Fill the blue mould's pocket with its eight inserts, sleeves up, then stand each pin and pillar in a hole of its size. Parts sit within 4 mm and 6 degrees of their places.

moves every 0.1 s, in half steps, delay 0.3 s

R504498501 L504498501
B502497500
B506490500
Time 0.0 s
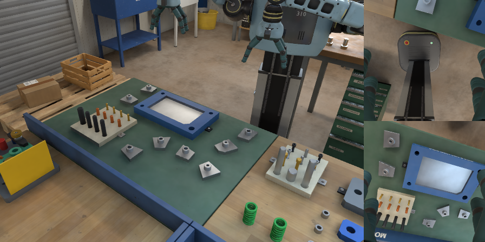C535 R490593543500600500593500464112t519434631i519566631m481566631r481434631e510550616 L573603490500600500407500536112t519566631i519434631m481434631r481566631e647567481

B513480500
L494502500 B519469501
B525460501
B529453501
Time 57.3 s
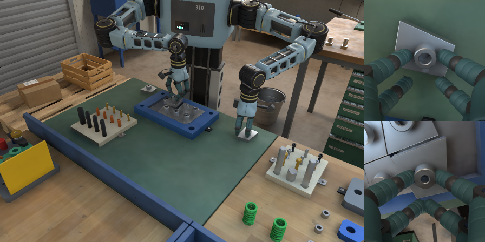C535 R499657521500600500439500579018t519484630i519517631m481506627r481494627e427600548 L560666473500600500467500406027t519521631i519479631m481478631r481521631e621593517

R496500502
R496498502
R497500500
R499500501
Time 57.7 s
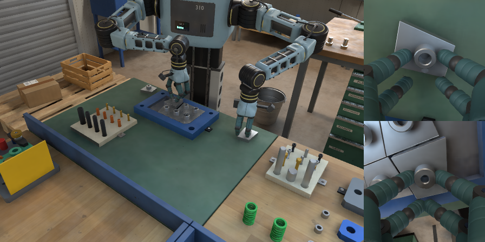C535 R499658520499600500440499580018t519484630i519517631m481506627r481494627e428601548 L560666473500600500467500406027t519521631i519479631m481478631r481521631e621593517

R500504503
R501504501
R503506500
R504506498
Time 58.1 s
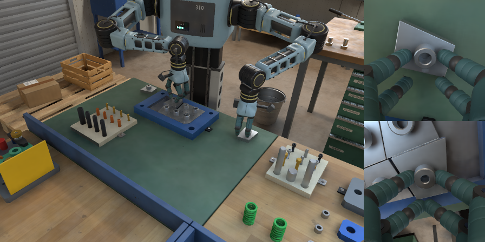C535 R499659520499600500440499580018t519484630i519517631m481506627r481494627e428601548 L560666473500600500467500406027t519521631i519479631m481478631r481521631e621593517

R506508500
R504506501499500501500
hold
hold
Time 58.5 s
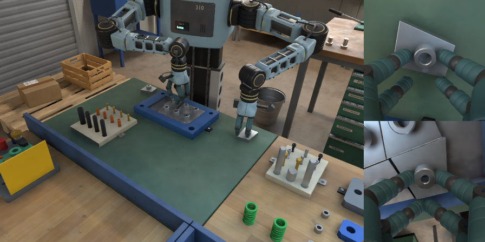C535 R499660520499600500440499580018t519484630i519517631m481506627r481494627e429602548 L560666473500600500467500406027t519521631i519479631m481478631r481521631e621593517

R500498503
hold
R500500503t500509497i500484494m500492496r500507496 Lt500496501i500505500m500505500r500495500
R497498503t500502499i500496499m500498499r500502499 L499498501
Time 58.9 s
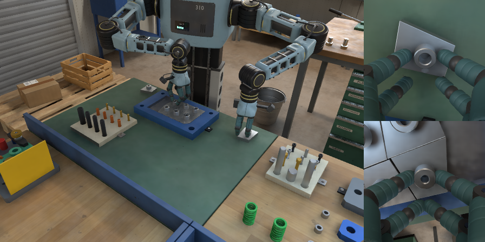C535 R500662520498600499440499580017t519484630i519517631m481506627r481494627e429602547 L560666473500600500467500406027t519521631i519479631m481478631r481521631e621593517

R497490503t500498500i500502500m500502500r500498500 Lt500496500i500505500r500495500
R497470503t500497500i500504500m500504500r500497500 Lt500500499i500505500m500505500r500495500
R493444502500504500500t500496500i500504500m500504500r500496500e493468496 Lt500501500i500501500m500505500r500495500
R479408497500518500500 Lt500494498i500508497m500506498r500493497
R458390489500538500500t500499500i500501500m500509502r500491502 Lt500488496i500517493m500513494r500486494
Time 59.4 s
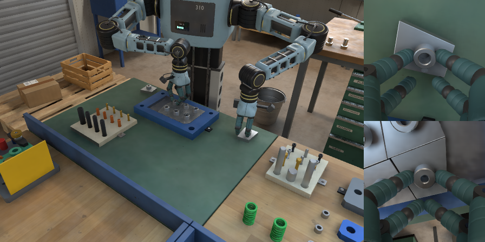C535 R500661520498600499440499580021t519482631i519519631m481507628r481493627e429602547 L560666473500600500467500406021t519519631i519482632m481483631r481517631e621593517

R433398479499564499500t500499500m500510503r500490503 Lt500483494i500524489m500519490r500481490
R410424471499586499500m500510503r500491503 Lm500516492
R394456468499600499500r500494502 Li500524489r500489494
R387480467500606500500m500504501r500496501
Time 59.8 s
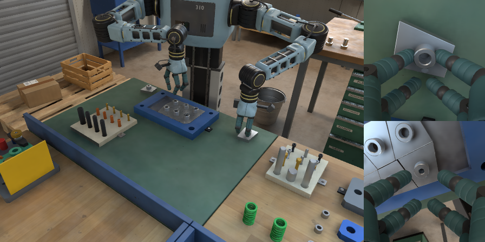C535 R495645518498600499452500588027t519479631i519522631m481513628r481487628e426595547 L560666473500600500467500406018t519517631i519483631m481492628r481507628e621593517

R382496465500606500500
R380500465500606500500 L497494503
R377500466500606500500e458494546 L496480504
R375498467500606500500 L489460509
